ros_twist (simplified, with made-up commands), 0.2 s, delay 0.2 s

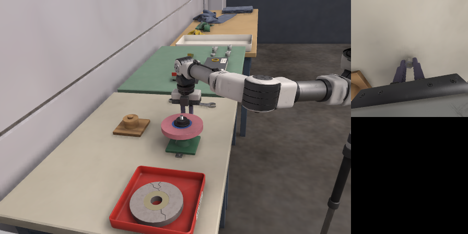R 797 -135 892, 0 0 -100, -99 14 0, 18. Base. Camera 699 854 1467, 13 -86 -50, -99 -11 -7

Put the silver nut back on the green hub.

twist: {linear: {x: -0.002, y: 0.093, z: 0.184}, angular: {x: 0.00, y: -0.01, z: 0.20}}
gripper: {position: 0.000}
cmd_vel: {linear: {x: 0.000, y: 0.000}, angular: {z: 0.00}}
